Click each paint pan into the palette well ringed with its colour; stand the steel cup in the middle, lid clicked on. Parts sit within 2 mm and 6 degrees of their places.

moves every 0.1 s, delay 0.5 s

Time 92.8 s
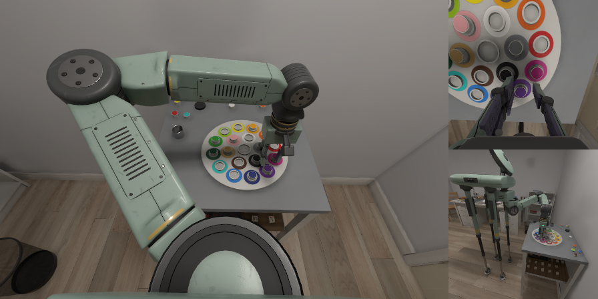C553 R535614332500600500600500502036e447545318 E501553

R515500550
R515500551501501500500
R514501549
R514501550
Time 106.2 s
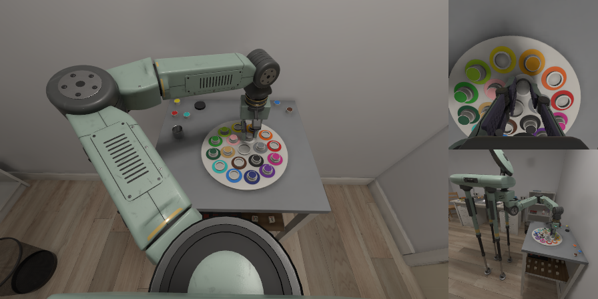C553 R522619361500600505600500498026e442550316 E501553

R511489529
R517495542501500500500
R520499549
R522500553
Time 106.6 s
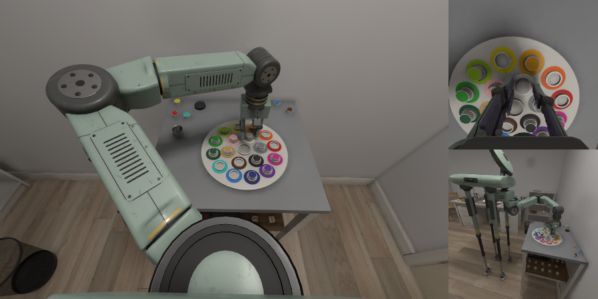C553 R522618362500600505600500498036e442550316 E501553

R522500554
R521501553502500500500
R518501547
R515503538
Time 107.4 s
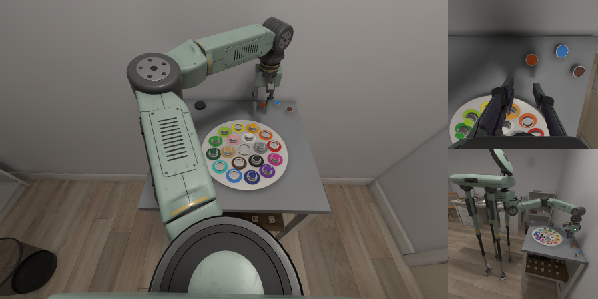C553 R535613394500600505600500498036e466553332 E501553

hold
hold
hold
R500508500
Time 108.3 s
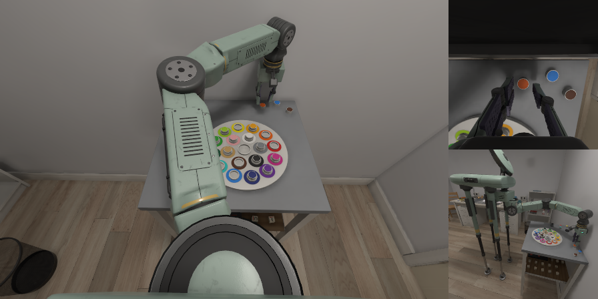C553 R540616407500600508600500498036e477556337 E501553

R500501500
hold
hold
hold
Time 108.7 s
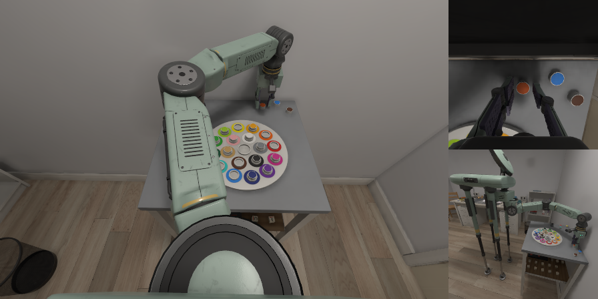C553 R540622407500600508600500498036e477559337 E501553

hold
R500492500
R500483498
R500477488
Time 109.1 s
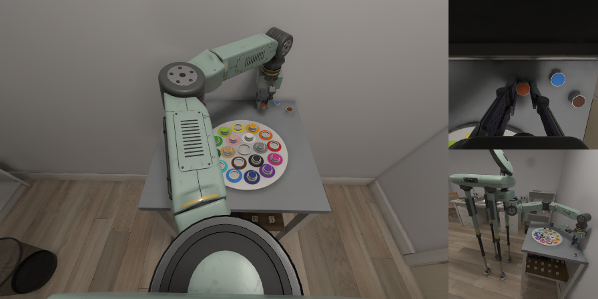C553 R540623407500600508600500498024e477560337 E501553

R499478477
R497484465
R497493457
R497498452
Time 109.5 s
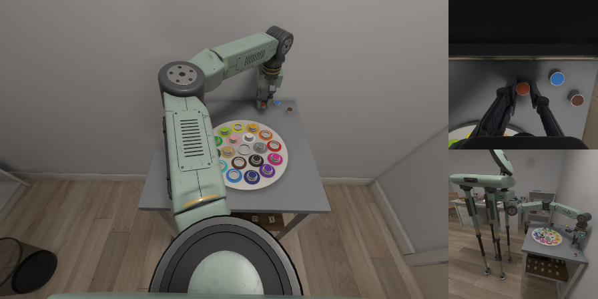C553 R540622407500600508600500498024e477559337 E501553

R497500452
R497501452
R498501454
R498502459
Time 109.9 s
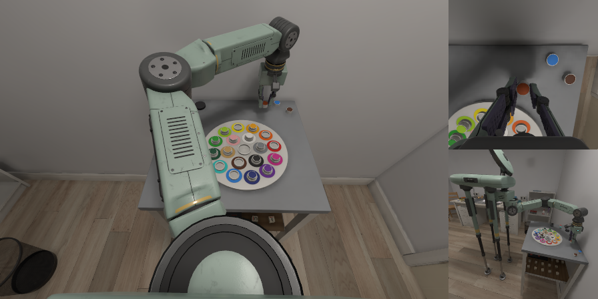C553 R539613396500600509600500498024e471553334 E501553

R498503468
R499505481
R500505493
R501504500
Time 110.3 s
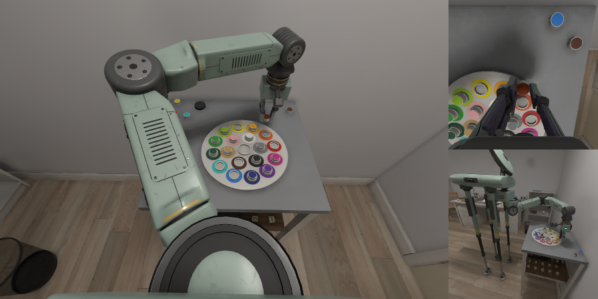C553 R538613378500600509600500498024e459549328 E501553

hold
R500501500
hold
hold
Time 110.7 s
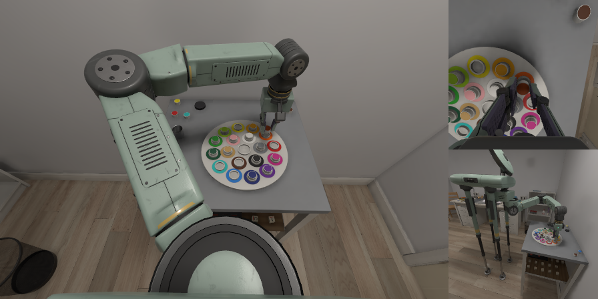C553 R537614365500600508600500498024e454548325 E501553

hold
R500505500
R500510501
R501512501
R500511500
R500514500
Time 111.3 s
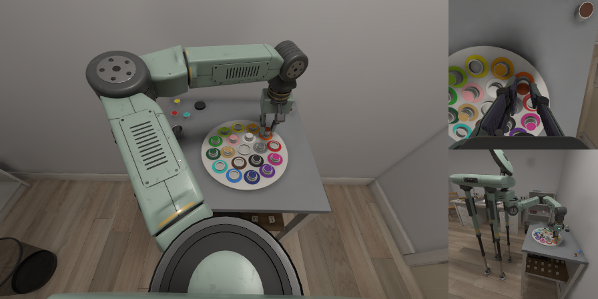C553 R537615365500600508600500498024e454548325 E501553

R500519500
R500519500
hold
R500511500
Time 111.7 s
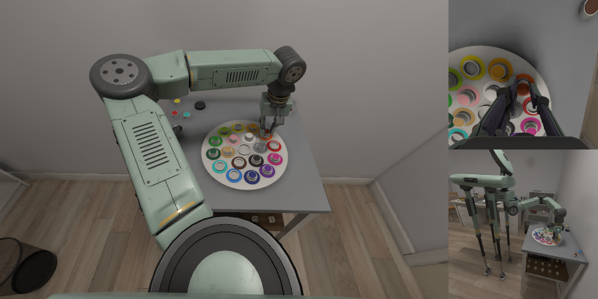C553 R538619365500600508600500498024e454550325 E501553

R500504500
R500501500
R500499500
R500498500
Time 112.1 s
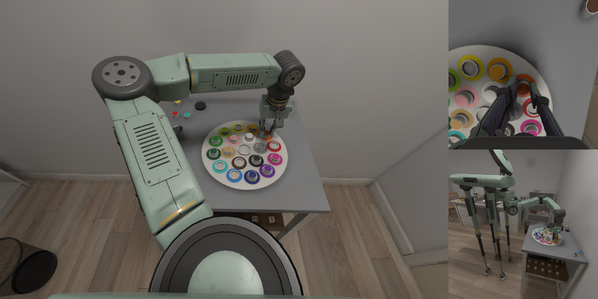C553 R538620365500600509600500498024e454551327 E501553

hold
hold
R500498500500500500512
hold
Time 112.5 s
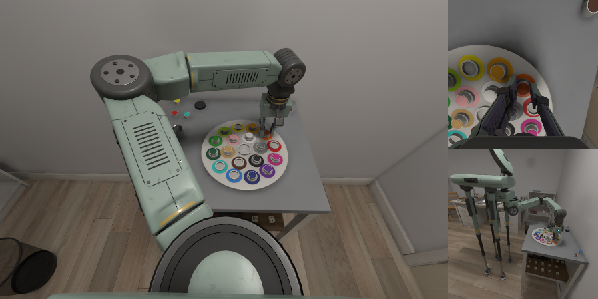C553 R538620365500600508600500498024e454551326 E501553

hold
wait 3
R501496500
R502487502
R508483510
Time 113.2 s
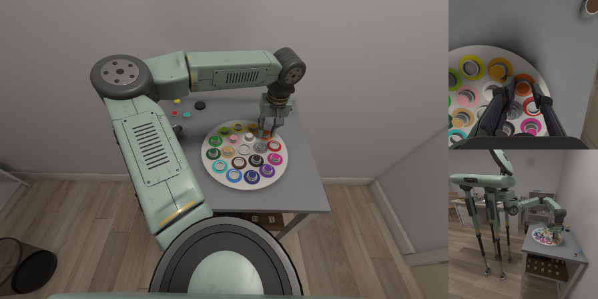C553 R538619365500600508600500498036e454550326 E501553

R518488522499500500500
R528494533498500500500
R533499538497500500500
R536500542498500500500
R535501543499500500500
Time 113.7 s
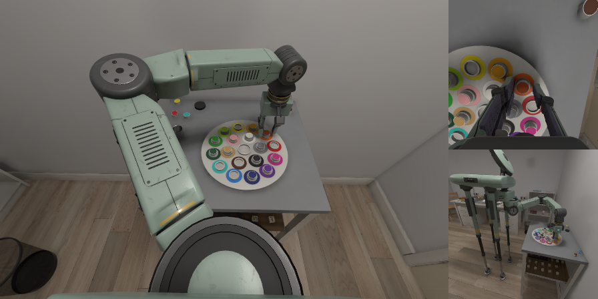C553 R538618365500600508600500498036e455549325 E501553

R535501541499500500500
R531502537499500500500
R525503530499500500500
R517507521499499500500
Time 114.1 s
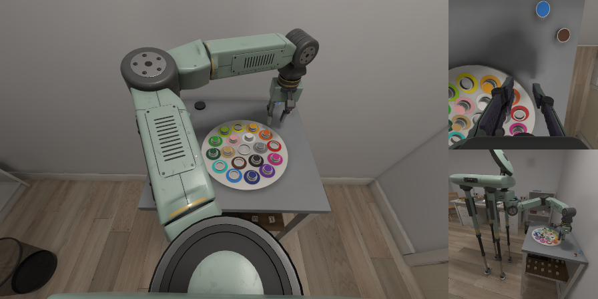C553 R546613375500600505600500498036e468550332 E501553

R510508513
R504507506
hold
R500502500
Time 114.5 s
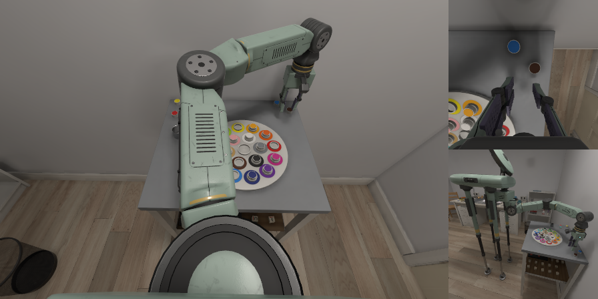C553 R562614394500600501600500498036e490555339 E501553

hold
hold
R500507500
R500513500
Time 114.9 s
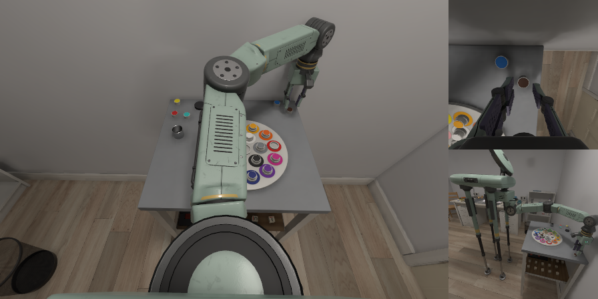C553 R567616400500600500600500499036e499558340 E501553

R500516500
R500512500500500500464
R500507500
R500503500
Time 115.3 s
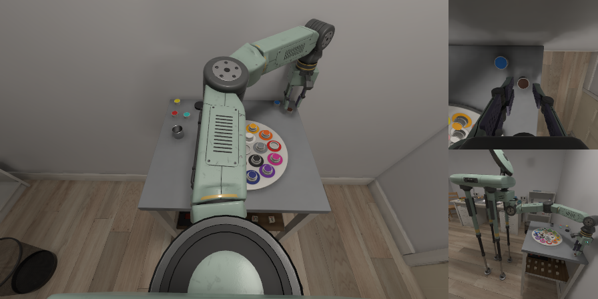C553 R567617400500600500600500498036e499558340 E501553

hold
hold
hold
hold
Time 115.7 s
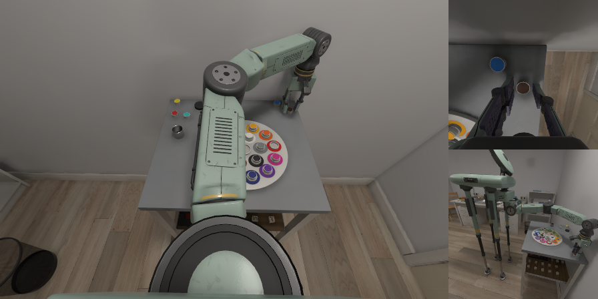C553 R567623400500600500600500498034e499561340 E501553

R500491500
R498481498
R490475488
R480478477
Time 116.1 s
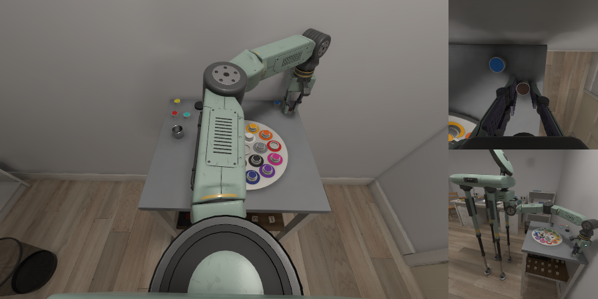C553 R567623400500600500600500498024e499561340 E501553

R471486467
R466494461
R464499457e448488485
R463500455e450488482
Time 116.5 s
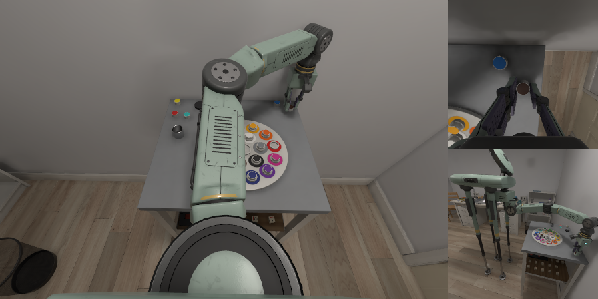C553 R567619399500600500600500498024e498559340 E501553

R463500456
R463500457
R463500457
R463500456
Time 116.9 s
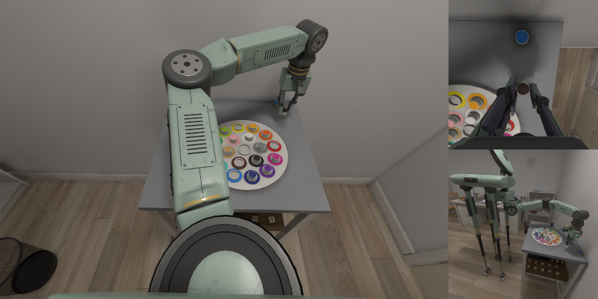C553 R554613385500600501600500498024e481553337 E501553

R464500457
R464501457
R463501457
R464500457
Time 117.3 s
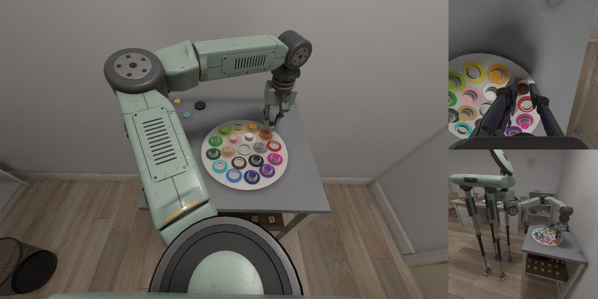C553 R539613367500600501600500498024e460549328 E501553

R469501463
R476503471
R486505483
R494506493
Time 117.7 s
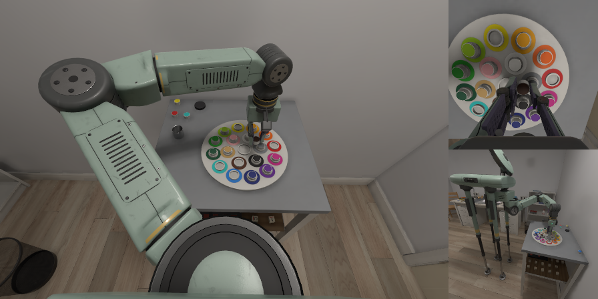C553 R526613351500600501600500498024e442547316 E501553

hold
R500502500
R500501500
hold
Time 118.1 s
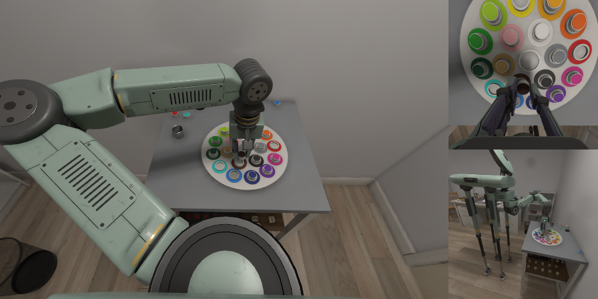C553 R513614336500600501600500498024e429547301 E501553

hold
hold
R500505500
R500510501
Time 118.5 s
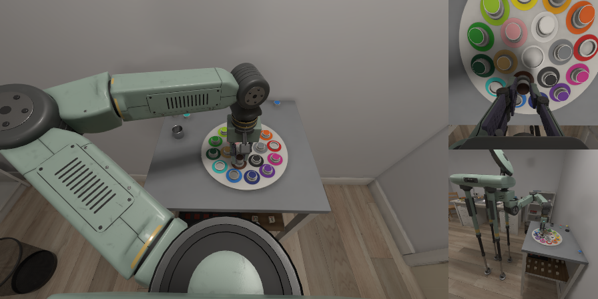C553 R511615334500600500600500498024e428548300 E501553

R500511501
R500510500
R500514499
R500518500500501500500
R500519500
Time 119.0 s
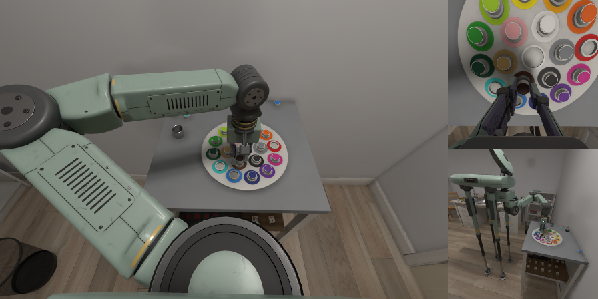C553 R511617334500600500600500498024e428548300 E501553

R500517500
R500510500
R500503500
R500499500
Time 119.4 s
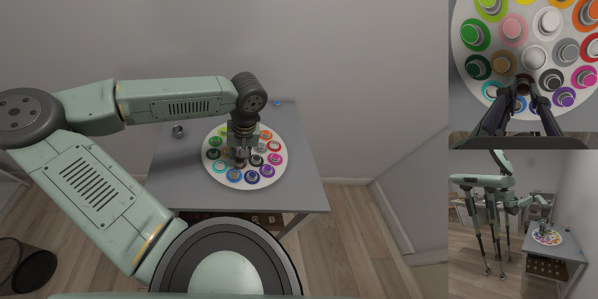C553 R511620335500600501600500498024e428550301 E501553

R500498500
R500497500
hold
hold
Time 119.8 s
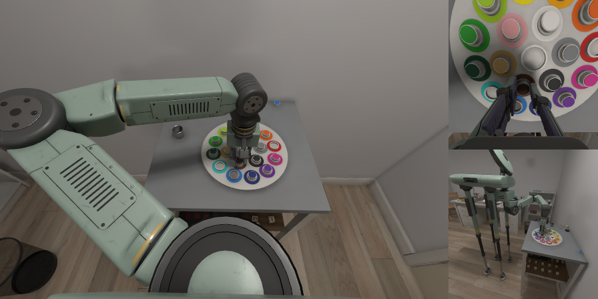C553 R511620335500600501600500497024e428550301 E501553

R500497500500500500512
hold
hold
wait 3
R500496500
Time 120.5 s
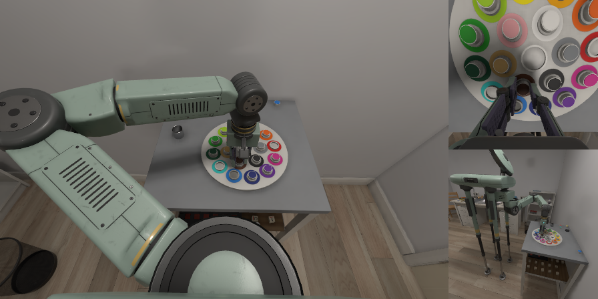C553 R511620334500600500600500497024e428550300 E501553

R499488501
R492484509
R481489520
R473495531
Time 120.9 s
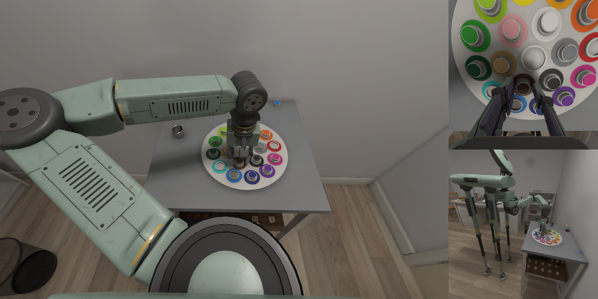C553 R511619334500600500600500497036e428550300 E501553

R468499537e495503493
R466500539
R465500539
R465500539
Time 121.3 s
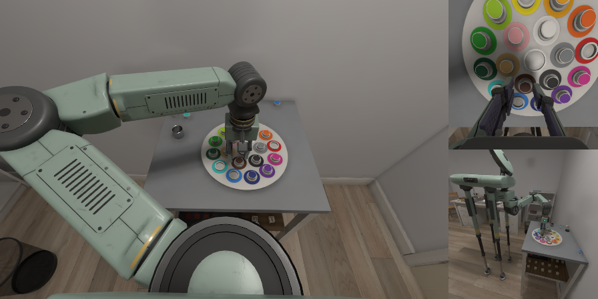C553 R509615337500600500600500497036e427549299 E501553

R466500539
R465500540500500501500
R465501541
R466501540
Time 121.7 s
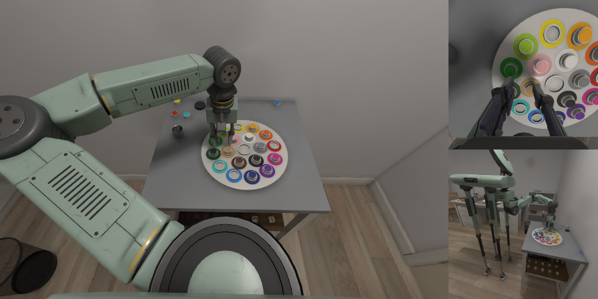C553 R496614352501600500600499498036e425550296 E501553

R465500540
R467500538
R471501534
R477503527
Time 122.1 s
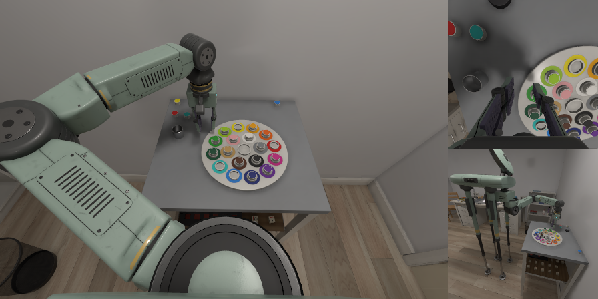C553 R481614369500600499600499497036e425553298 E501553

R483506520
R490507512
R497506505
hold
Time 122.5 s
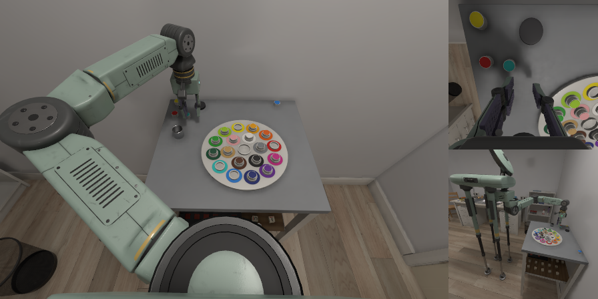C553 R467614385501600499600499498036e428556303 E501553

hold
R500500500
hold
hold
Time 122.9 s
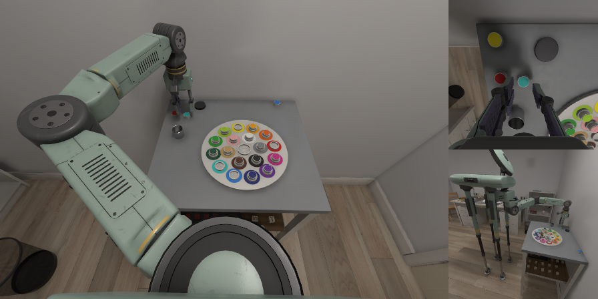C553 R461616392500600499600500498036e430558307 E501553

R501507500
R501514501
R501516501
R501512501500500500464
R500507500
R500503500
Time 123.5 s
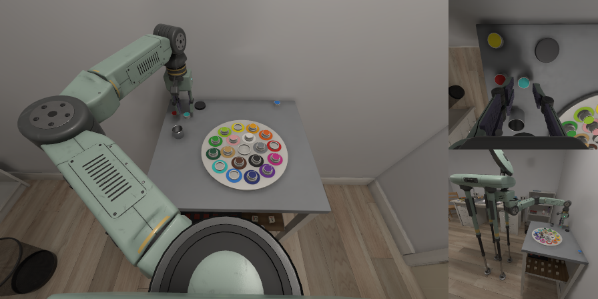C553 R461617392500600500600500498036e430558307 E501553

R500501500
hold
hold
hold
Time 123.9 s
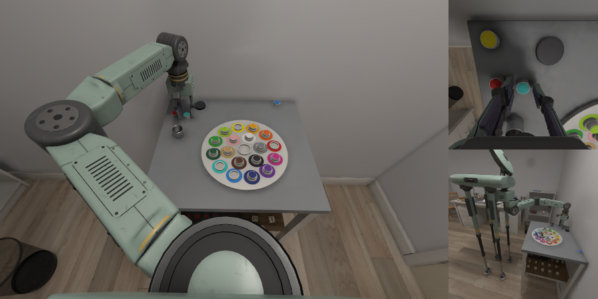C553 R461622392500600500600500497034e430561308 E501553

hold
R500491499
R501482497
R507476488
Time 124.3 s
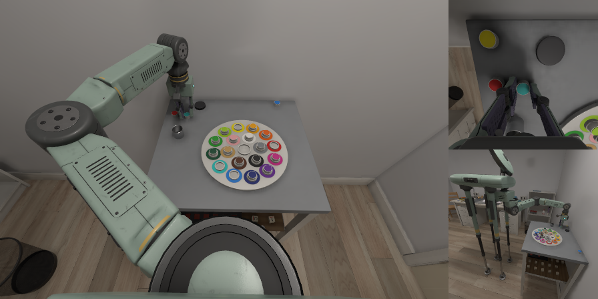C553 R461623392500600500600500497024e430561308 E501553

R514477476
R520485464
R524494457
R526500454
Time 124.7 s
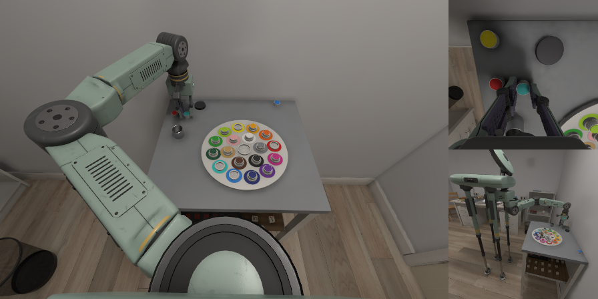C553 R461622392500600500600500497024e430561308 E501553

R526500454
R526500452
R526500453
R527501452
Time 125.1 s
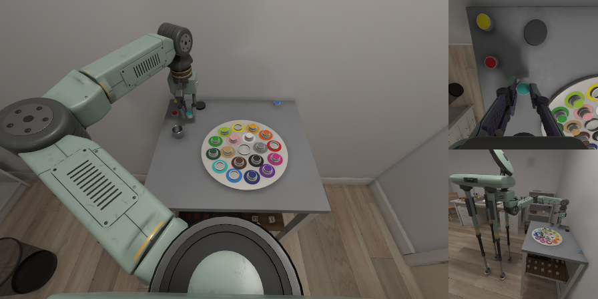C553 R468613381499600501600501498024e427555302 E501553

R527501453
R527500453
R526500454
R523501460e499494493
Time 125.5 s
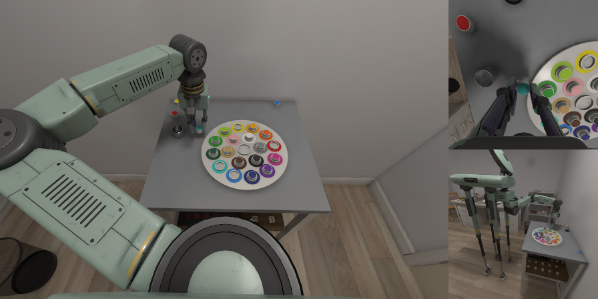C553 R478613362499600501600501498024e422553292 E501553

R518503468e499494494
R511505482
R504506494
hold
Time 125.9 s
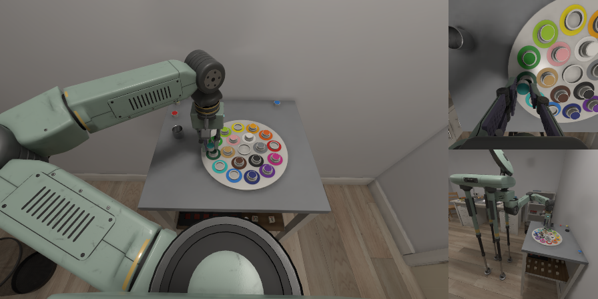C553 R489613342499600501600501498024e419551286 E501553

R500502500
hold
hold
hold
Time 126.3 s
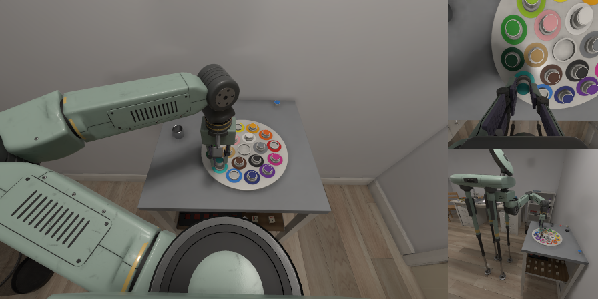C553 R496614331500600500600500498024e419548283 E501553

R500505500
R501510500
R501511500
R500511500
R500514500
R500518500
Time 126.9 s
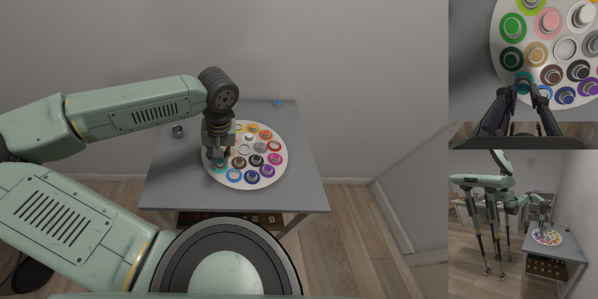C553 R496615331500600500600500498024e419549284 E501553

R500519500
R500517500
R500510500
R500503500
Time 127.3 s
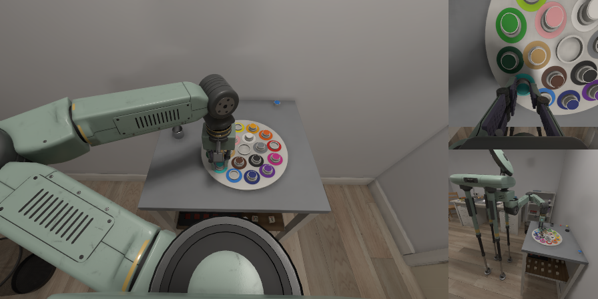C553 R496619331500600500600500497024e419551285 E501553

R500500500
R500498500
R500497500
hold
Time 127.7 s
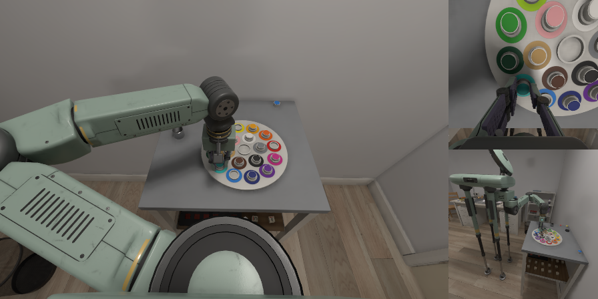C553 R496620332500600501600500497024e419551285 E501553

hold
R500497500500500500512
hold
hold
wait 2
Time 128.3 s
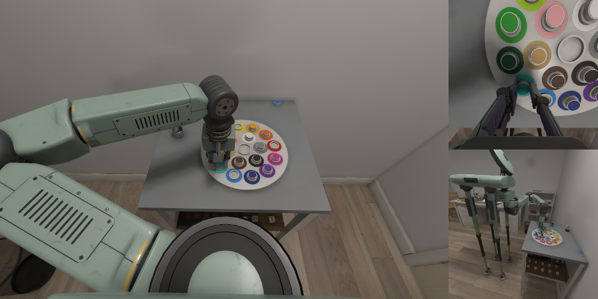C553 R496620331500600500600500497024e418551284 E501553

hold
R500496501
R499488502
R493484509500499500500
